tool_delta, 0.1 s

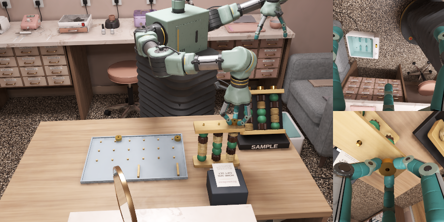R 238 660 944, 1 100 -1, 97 -1 25, 20, tips 0 -20 145, 16 7 144, -14 9 144. L 476 520 1478, 0 100 0, -78 0 -62, 142, tips 0 82 147, 71 -41 147, -71 -41 147. Base. Camera 859, -1 54 84, 100 2 0

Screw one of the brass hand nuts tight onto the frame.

R500499502500500501485t500515493i483491491m515488491 L501500500500500500500 B500500500
